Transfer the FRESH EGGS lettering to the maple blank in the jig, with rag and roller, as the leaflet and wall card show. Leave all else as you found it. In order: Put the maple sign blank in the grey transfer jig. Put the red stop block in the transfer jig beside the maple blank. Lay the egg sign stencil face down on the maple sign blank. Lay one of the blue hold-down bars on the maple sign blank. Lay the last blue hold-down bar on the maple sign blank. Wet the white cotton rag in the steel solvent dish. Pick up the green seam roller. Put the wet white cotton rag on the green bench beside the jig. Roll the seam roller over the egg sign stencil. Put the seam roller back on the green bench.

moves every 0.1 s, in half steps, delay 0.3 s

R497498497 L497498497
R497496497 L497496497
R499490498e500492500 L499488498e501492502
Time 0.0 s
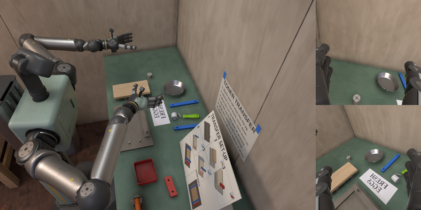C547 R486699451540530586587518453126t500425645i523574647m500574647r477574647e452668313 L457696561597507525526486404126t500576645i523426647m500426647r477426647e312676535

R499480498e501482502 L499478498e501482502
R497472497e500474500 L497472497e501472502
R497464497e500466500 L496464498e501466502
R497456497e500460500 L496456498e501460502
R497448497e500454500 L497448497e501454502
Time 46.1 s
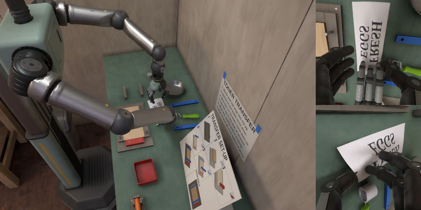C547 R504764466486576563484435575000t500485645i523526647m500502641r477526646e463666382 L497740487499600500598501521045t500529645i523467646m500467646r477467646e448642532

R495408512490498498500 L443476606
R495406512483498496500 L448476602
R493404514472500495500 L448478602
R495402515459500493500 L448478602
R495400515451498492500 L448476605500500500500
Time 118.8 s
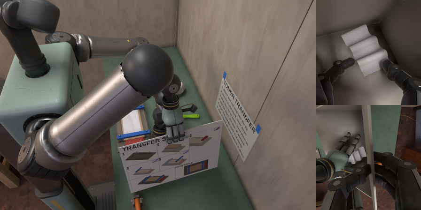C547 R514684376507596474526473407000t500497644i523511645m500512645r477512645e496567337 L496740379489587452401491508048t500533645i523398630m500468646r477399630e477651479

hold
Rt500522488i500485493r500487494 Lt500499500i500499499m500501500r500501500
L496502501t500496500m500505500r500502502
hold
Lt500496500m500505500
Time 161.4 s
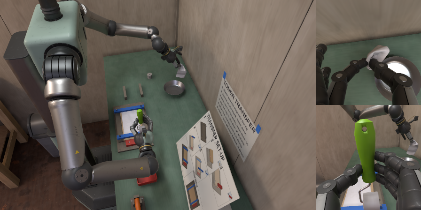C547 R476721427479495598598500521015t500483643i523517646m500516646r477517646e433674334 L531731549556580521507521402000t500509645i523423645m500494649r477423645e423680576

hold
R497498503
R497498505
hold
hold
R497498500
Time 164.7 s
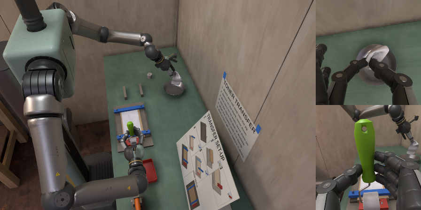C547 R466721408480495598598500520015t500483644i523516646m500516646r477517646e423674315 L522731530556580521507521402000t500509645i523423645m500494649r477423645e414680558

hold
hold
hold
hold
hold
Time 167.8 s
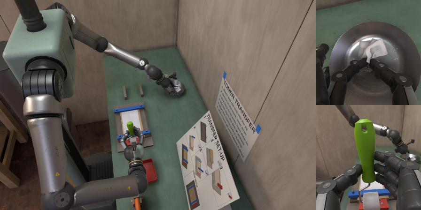C547 R466721408480495598598500520015t500483644i523516646m500516646r477517646e423674315 L523767530556580521507521402000t500509645i523425647m500494649r477425646e410690548

hold
hold
hold
hold
L497472500
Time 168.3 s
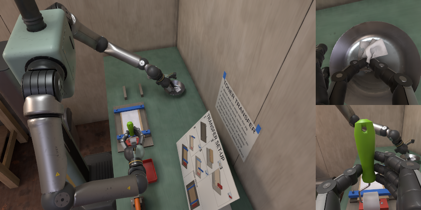C547 R466721408480495598598500520015t500483644i523516646m500516646r477517646e423674315 L523767530556580521507521402000t500509645i523423646m500493649r477422645e410690548

L497442500e496490517
L498422501e497488518
L500412500500502500500t500483491m500529482e498492513
L498412501500510503500t500480490m500534479e497494508
L496410498501518504500t500477487m500537474e501494504
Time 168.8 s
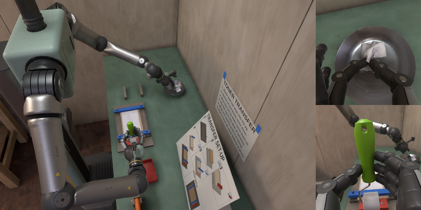C547 R466721408480495598598500520015t500483644i523516646m500516646r477517646e423675315 L522759530556580521507521402000t500509645i523423645m500494649r477422646e408688551

L484414493501532507500t500475485m500541470e501494507
L464426486501542510500t500472483m500544466e498492513
L430454470501548510500t500470481m500547462e478490521
Rt500525489i500483493r500482492 L401482455499550511500e458486531
L385494448499554511500
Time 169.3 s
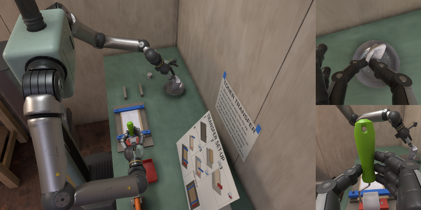C547 R466721408480495598598500520015t500483644i523516646m500516646r477517646e423674315 L521738530557581514492522403000t500509645i523423645m500494649r477422646e407686554

L386496447499554508500
L385500446500554506500m500546462
L386500447497552503500
L385498446497554500500
L387498444496554498500
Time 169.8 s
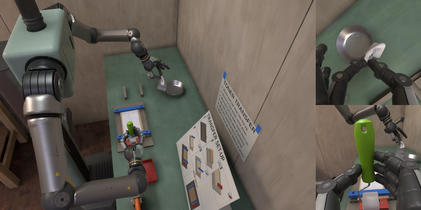C547 R466721408480495598598500520016t500482644i523516646m500515646r477516645e423674315 L496731518551586489448520417000t500509645i523423645m500494648r477422646e395682562

L388498446495552497500
L393498449493550495500
L418498460495540497500
L441498471496530498500
L467498483497516500500t500472483m500544466
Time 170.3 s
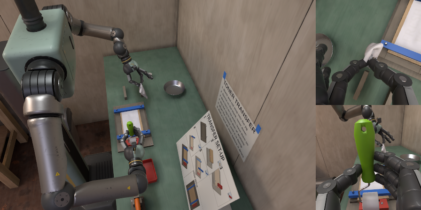C547 R466721408480495598598500520016t500482644i523516646m500515646r477516645e423675315 L463731501539584463413521455000t500509645i523423645m500494648r477422646e372671571

L488500495t500477487i500502501m500537474r500502500
Lt500483491i500504501m500530482r500503501
Lt500485493i500502501m500527485
Li500499500r500499500
hold
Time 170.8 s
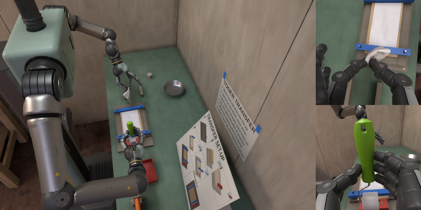C547 R466721408480495598598500520016t500482644i523516646m500515646r477516645e423675315 L452730496533583455407521471000t500509645i523423646m500494649r477423646e368667573

L499502498i500498499r500498499
L503520485
L510542468
L515560453
L516572444
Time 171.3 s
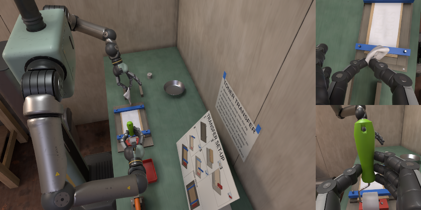C547 R466721408480495598598500520016t500482644i523516646m500515646r477516645e423675315 L453731495533583455407521471000t500509645i523423646m500494649r477423646e369670571

L516574444t500481491m500531481
L514570449t500479489m500535477
L509560461t500476486m500539472
L504550471t500473484m500542468
L500540479m500542469
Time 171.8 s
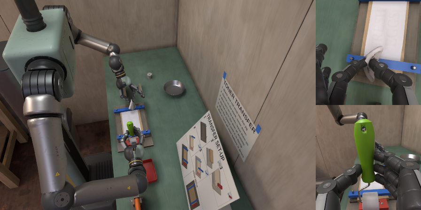C547 R466721408480495598598500520016t500482644i523516646m500515646r477516645e423675315 L457747483532583454406520471000t500509645i523423645m500494649r477423645e371685559

L501530486t500477487m500538473
L501518492t500482491i500502501m500531481r500502501
Lt500485493m500527485
Lt500482491i500501500m500531481r500501500
Lt500479489i500499499m500536477r500500499
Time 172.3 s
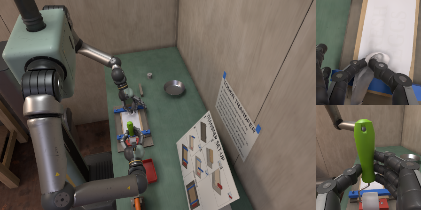C547 R466721408480495598598500520016t500482644i523516646m500515646r477516645e423675315 L459761475532583454407521471000t500508645i523423645m500494649r477423645e372693550

Lt500477487m500539473r500499500
L497504497t500474485m500542468
L501502483t500472483i500499500m500545464
L506502464t500471482m500547462
L510502450
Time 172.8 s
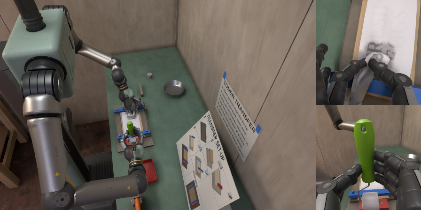C547 R466721408480495598598500520016t500482644i523516646m500515646r477516645e423675315 L459761475533583454407521471000t500508645i523424645m500494649r477423645e372693550

L510502444
L509502443500498500500
L509502443
L509502443
L509502443
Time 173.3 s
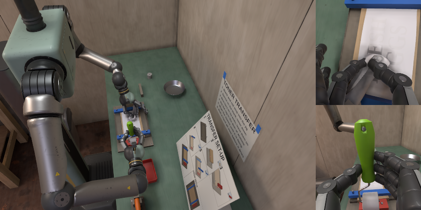C547 R466721408480495598598500520016t500482644i523516646m500515646r477516645e423675315 L461761465533583454407521471000t500508644i523423645m500494649r477422645e375697544

L509502443
L506504445
L492504457
L478502474
Rt500526487m500488495r500483493 L473502505
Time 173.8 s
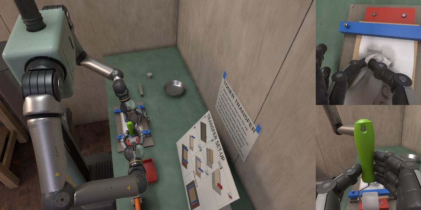C547 R466721408480495598598500520016t500482644i523516646m500515646r477516645e423675315 L465761450533583455407521471000t500508644i523423645m500494649r477422645e379703533

L473504533
L479502552e484480543
L483502560
L485502563
L487500561m500547461
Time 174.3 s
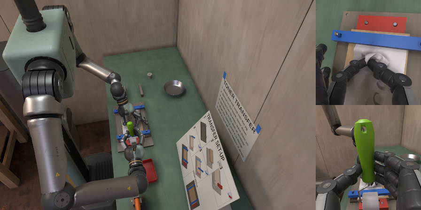C547 R466721408480495598598500520016t500482644i523516646m500515646r477516645e423675315 L461761447533583455407521470000t500507644i523423645m500493649r477422645e377703532

L487500561
L485500560
L485500560
L484500556
L474500538
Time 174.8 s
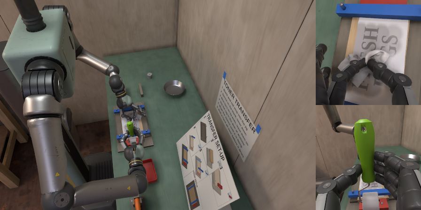C547 R466721408480495598598500520016t500482644i523516646m500515646r477516645e423675315 L457761462533583454407521470000t500506644i523423645m500493649r477422645e372697543

L468500514
L477500483
L493502458r500501500
L506500445500500500500t500475485m500545465
L511500448t500481489i500502501m500538474r500502501
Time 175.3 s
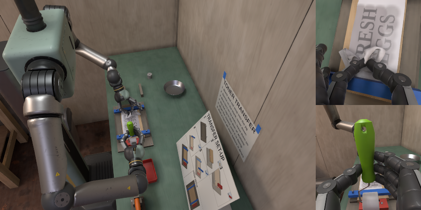C547 R466721408480495598598500520016t500482644i523516646m500515646r477516645e423675315 L452761472533583454407521471000t500506643i523423645m500493649r477421645e366691551

L505500469t500486493i500503501m500530482r500503501
Lt500488494i500501500m500528484r500502501
L497498500m500528484r500500499
Lt500485492i500498499m500532480
L499500498t500486493i500499500m500530482r500499500
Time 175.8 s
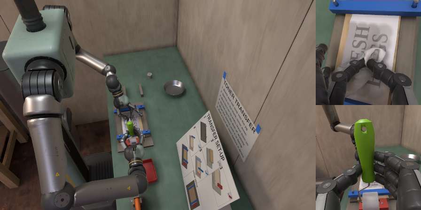C547 R466721408480495598598500520016t500482644i523516646m500515646r477516645e423675315 L453761461533583455407521471000t500506644i523424646m500493649r477424646e368697543

L503500479t500488494m500528484r500499500
L508500457r500499500
L510500444
L510502444i500499500
L510500444
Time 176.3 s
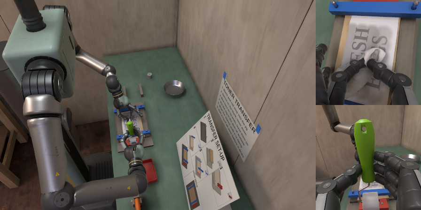C547 R466721408480495598598500520016t500482644i523516646m500515646r477516645e423675315 L453761459533583455407521471000t500506644i523423645m500493649r477423645e368697542

L507500447t500485492m500532480
L490502464i500501500
L471502485t500486493m500530482e490498503
L469500513t500483491m500534478
L477500544t500481489i500499499m500538474
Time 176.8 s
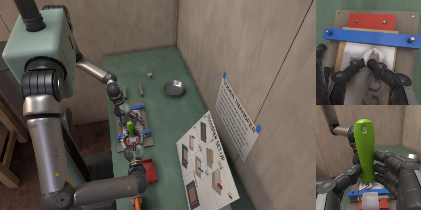C547 R466721408480495598598500520016t500482644i523516646m500515646r477516645e423675315 L457761444533583455407521471000t500506644i523422645m500493649r477423645e373704530

L484500558t500478487m500541470
L487500559t500475485m500544466
L488500557t500480489i500501501m500539473r500501500
L487500559t500484492m500533479
L486498557m500534479
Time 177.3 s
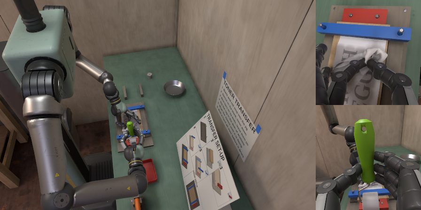C547 R466721408480495598598500520016t500482644i523516646m500515646r477516645e423675315 L451761449533583455407521471000t500506643i523423645m500493649r477423645e368700537

L486498557t500487493m500530482
L487498556t500487494
L489494554t500488495m500528484r500499500
L496464538i500499499
L504432520t500488494
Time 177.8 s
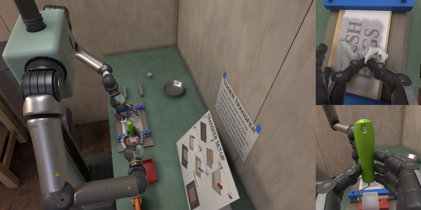C547 R466721408480495598598500520016t500482644i523516646m500515646r477516645e423675315 L448761464533583455407521470000t500506643i523424646m500493649r477424646e364693548

L510412515t500486493m500531482r500499500
L508410519496500501500t500483491m500535478
L512410545486496499500t500481490i500499500m500538474
L514418572478492495500t500478487m500542469
L514430590469490495500t500476485m500545465
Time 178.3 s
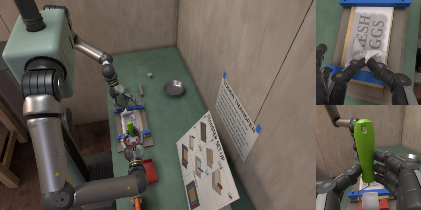C547 R466721408480495598598500520016t500482644i523516646m500515646r477516645e423675315 L448749474533583455407521470000t500506644i523423645m500493649r477423645e365686557

L516436599466488495500t500473483m500548461e466362571
L516448584471490493500t500474483
L512462561479494494500
L506480532489496496500
L502494509
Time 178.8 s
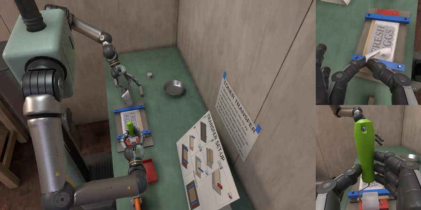C547 R466721409480495598598500520016t500482644i523516646m500515646r477516645e423675315 L452728493539571441410516459000t500505643i523422645m500493649r477422645e361659575

Lt500478487i500502500m500543468r500501500
L497500500499500498500t500483491i500504501m500536477r500503501
Lt500489495m500528484r500503501
Li500500501r500501500
Li500499500
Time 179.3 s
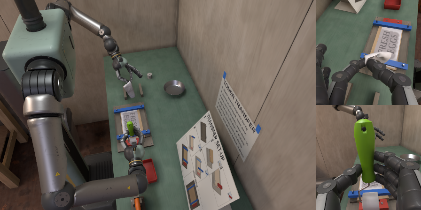C547 R466721408480495598598500520016t500482644i523516646m500515646r477516645e423675315 L454723501543564436412514454000t500505643i523423645m500493649r477422645e360648579

Lt500488494i500498499r500498499
hold
hold
R490504522 L507502502503488503500
R479512547 L517508504504474505500i500499500
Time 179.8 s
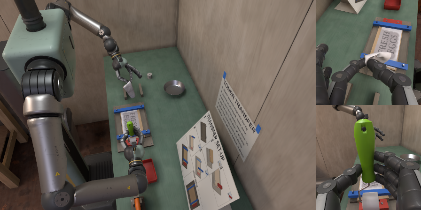C547 R466721409480495598598500520016t500482644i523516646m500515646r477516645e423675315 L453723501543563436412514454000t500506644i523424646m500492649r477424646e359648579

R470520573t500527487m500488496r500484494 L526514506505462506500
R465524591499502498500 L532516510508454509500
R462526601 L538516510508448509500t500486493m500531481r500499500
R462528601 L540520510509444508500
R471538580 L539520509511446509500t500483491m500535478
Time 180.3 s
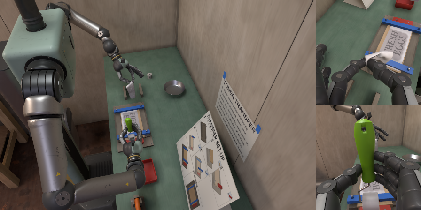C547 R463724418480495598598500520016t500482644i523516646m500515646r477516645e421680319 L457725502551567446421512440000t500506644i523422645m500492649r477423645e357653577

R480546562 L541522507509448511500t500481489m500539474
R487546543 L549534505508452509500t500478487m500542469
R492538528 L554550501506458508500t500476485m500545465
R495522512 L552562493505474503500t500478487m500542469r500501500
R495506504 L548570488504488502500t500476485m500545465e532552451
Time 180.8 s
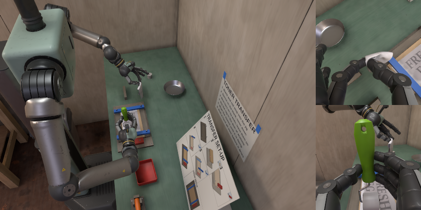C547 R454735443480495598598499520016t500482644i523516646m500516646r477517645e418694334 L470732506563576483461512409000t500506644i523422645m500493649r477422645e360680561

L545570491t500473483m500548461
L543566492
L542562491r500499500
L539556490
L538548492
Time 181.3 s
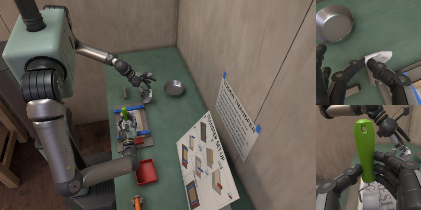C547 R453739446481495598598499519016t500482644i523516646m500516646r477517645e419695336 L485750504562578496476514404000t500506644i523422645m500493649r477423645e370695547

R499500498502500499500 L535540491
L532538491e536512480
R497498500 L526532494t500476485m500545465r500501500e531508484
L516518497t500473483m500548461e518506490
Lt500475485i500501500m500545465
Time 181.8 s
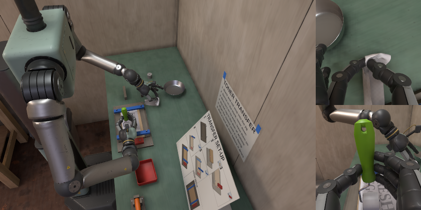C547 R453739445481495598598499519016t500482644i523516646m500516646r477517645e419695336 L495763502562578496476514404000t500506644i523422645m500493649r477422645e377699541

L497498500t500481489i500503501m500539473r500502501
Lt500486493i500504502m500531481r500504501
Lt500488494i500502501m500528484r500502501
R500502500 Lt500502501i500495498m500512493r500495498
R499506498 Lt500534507i500484492m500474503r500483492
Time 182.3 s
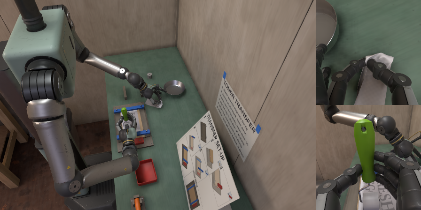C547 R453739445481495598598499519016t500482644i523516646m500516646r477517646e419695336 L499767501563578496476514404000t500506644i523424646m500493649r477423646e381701538

R497508500 Lt500555504i500476485m500445499r500476486
R497508500 Lt500552501m500441498r500482488
R499508498 Lt500547493i500487490m500461494r500489491
R499508498 L496504498t500538489r500493494
R499506498 Lt500530488
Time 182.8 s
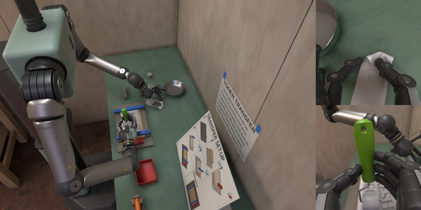C547 R453740445481495598598499519016t500482644i523516646m500516646r477517646e419695336 L499767501563578496476514404041t500529650i523411639m500471652r477410639e381701538

L497502500500500500500t500520490i500498499
L497498500t500513493
Lt500505497
Lt500493504
Lt500486507
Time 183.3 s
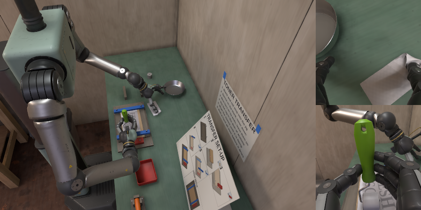C547 R453742445481495598598499519016t500482644i523516646m500516646r477517645e420695337 L499767500562578495476514404126t500582640i523398629m500432647r477397629e381701538

Lt500485507
hold
Lt500492503
R498502501 Lt500494502
R498504501 Lt500495502
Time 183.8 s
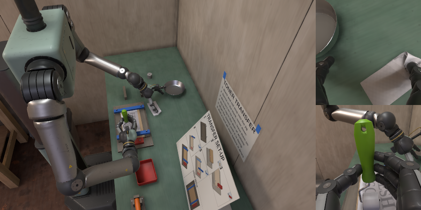C547 R453742445481495598598499519016t500482644i523516646m500516646r477517646e420695337 L499767500563578495476514404126t500576642i523397629m500432646r477397629e381701539

R498504501
Lt500496501
hold
hold
Lt500499500
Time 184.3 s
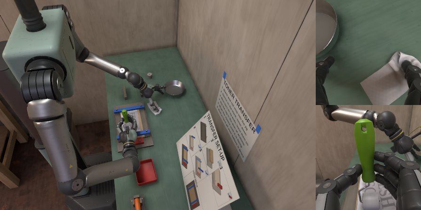C547 R453743445481495598598499519016t500482644i523516646m500516646r477516645e421696338 L499767500563578495476513404120t500569645i523398629m500432646r477397629e381701539

hold
L494494502
L483480501t500500501
L473462502t500501500
R496502498 L469442500t500502500
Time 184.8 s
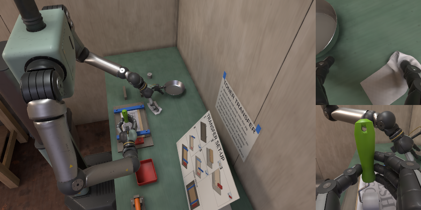C547 R453743445481495598598499519016t500482644i523516646m500516646r477516645e421696338 L499767500563578495476513404118t500568645i523398629m500432646r477397629e381701538

L469426500502504499500e475482529
L477416501505516493500t500501499e483474541
L489420502510530487500e488466550
L494444502511542482500
L496462501512548480500
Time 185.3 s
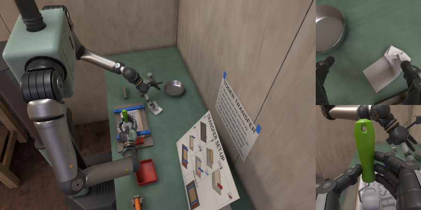C547 R453743445481495598598499519016t500482644i523516646m500516646r477516645e421696338 L492755501563578495475514404120t500569645i523398629m500432646r477397629e375698543

L496470501513550478500
L494470502513550478500
L494470502513550478500
L496470501513550478500
L494472502513548478500
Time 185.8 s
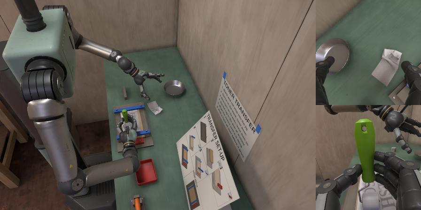C547 R453743445481495598598499519016t500482644i523516646m500516646r477516645e421696338 L491740501570568478445531422120t500569645i523398629m500432646r477397629e372687557

L492474499516548479500
L485480495516548479500
L479488491515548477500
L477492488516548476500
L476494487517546477500
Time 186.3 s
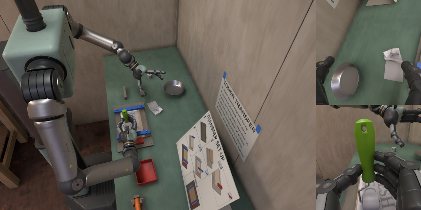C547 R453743445481495598598499519016t500482644i523516646m500516646r477516645e421696338 L489733501567559455426553459120t500569645i523398629m500432646r477397629e373676568

L474494488519546476500
L474496488520546475500
L473496487520544475500
L473494487520544477500
L474492485522544476500
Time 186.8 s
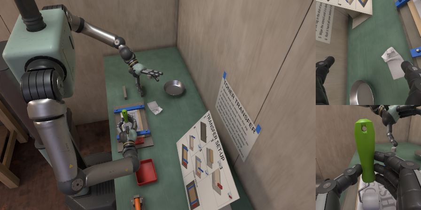C547 R453743445481495598598499519016t500482644i523516646m500516646r477516645e421696338 L483731498555554436431573502120t500569645i523398629m500432646r477397629e376670572

L474494485522544476500
L474494485522546476500
L478496487517538480500
L488498492508520491500
L495498497503506497500
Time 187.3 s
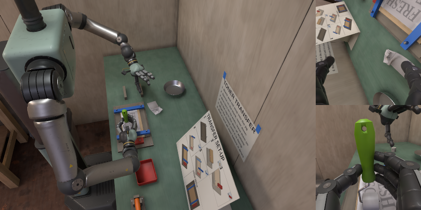C547 R453743445481495598598499519016t500482644i523516646m500516646r477516645e421696338 L475730494537558427463581545120t500569645i523398629m500432646r477397629e382665575

hold
hold
hold
hold
L500500497
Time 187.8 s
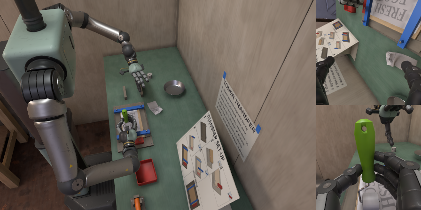C547 R453743445481495598598499519016t500482644i523516646m500516646r477516645e421696337 L473729493532560426476580554120t500569645i523398629m500432646r477397629e383665576

hold
hold
hold
L488496492511518491500
L477494485520538480500
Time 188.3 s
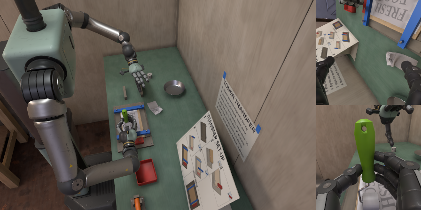C547 R453743445481495598598499519016t500482644i523516646m500516646r477516645e421696337 L473729493532560426475580554120t500569645i523398629m500432646r477397629e383665575

L476492484523544478500
L474494485525544476500
L473494484526544478500
L473494484526546478500
L474492482526544481500
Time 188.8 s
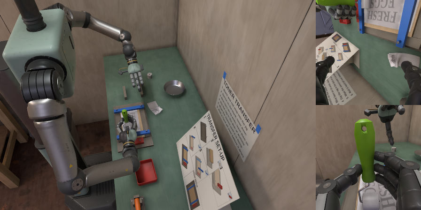C547 R453743445481495598598499519016t500482644i523516646m500516646r477516645e421696337 L469729491523565428498575567120t500569645i523398629m500432646r477397629e387664576

L474494482527544482500
L472494482528544484500
L473492481528544484500e555500487
L474492482528544484500e565484489
L473494481530544485500e577472489
